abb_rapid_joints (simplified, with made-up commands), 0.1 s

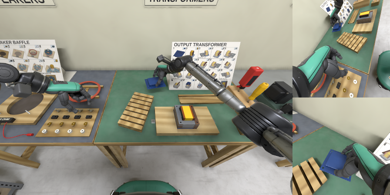R joints 61 24 -51 69 58 -55 27, 654 -58 102, -6 39 -92, 98 19 1, 40, tips 15 8 124, 15 81 125, 6 45 63, -10 42 56, -22 42 51. L joints 8 57 7 120 85 -83 -15, 402 264 165, -12 -12 -99, -71 70 1, 26, tips 15 -18 125, 15 -75 126, 6 -43 74, -10 -40 66, -22 -39 60. Torso joints 284. Base. Head 0 42. Camera 120 0 518, 68 0 -73, 0 -100 0
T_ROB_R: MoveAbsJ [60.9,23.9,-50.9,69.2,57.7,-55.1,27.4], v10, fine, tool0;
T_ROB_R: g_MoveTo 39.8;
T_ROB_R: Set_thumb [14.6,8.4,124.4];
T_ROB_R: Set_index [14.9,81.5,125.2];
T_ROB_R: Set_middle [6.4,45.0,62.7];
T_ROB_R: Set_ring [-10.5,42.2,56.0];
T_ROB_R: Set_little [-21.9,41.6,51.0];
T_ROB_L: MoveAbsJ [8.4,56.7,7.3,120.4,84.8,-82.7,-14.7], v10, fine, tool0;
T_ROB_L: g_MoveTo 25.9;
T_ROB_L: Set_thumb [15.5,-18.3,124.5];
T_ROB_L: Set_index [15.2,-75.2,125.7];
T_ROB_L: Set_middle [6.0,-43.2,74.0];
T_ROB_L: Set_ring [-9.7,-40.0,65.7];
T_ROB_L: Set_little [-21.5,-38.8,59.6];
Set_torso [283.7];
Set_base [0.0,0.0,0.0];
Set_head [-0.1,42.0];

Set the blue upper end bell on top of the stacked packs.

T_ROB_R: MoveAbsJ [61.5,27.7,-48.7,73.5,67.8,-61.5,15.7], v300, fine, tool0;
T_ROB_R: g_MoveTo 24.5;
T_ROB_R: Set_thumb [15.9,23.7,123.3];
T_ROB_R: Set_index [16.1,67.9,123.9];
T_ROB_R: Set_middle [6.4,45.0,62.6];
T_ROB_R: Set_ring [-10.7,42.4,55.6];
T_ROB_R: Set_little [-21.3,40.9,51.2];
T_ROB_L: g_MoveTo 25.8;
T_ROB_L: Set_thumb [15.4,-18.5,124.5];
T_ROB_L: Set_index [15.1,-74.9,125.7];
T_ROB_L: Set_middle [5.8,-43.0,73.9];
T_ROB_L: Set_little [-21.4,-38.8,59.6];
Set_base [0.1,0.1,0.0];
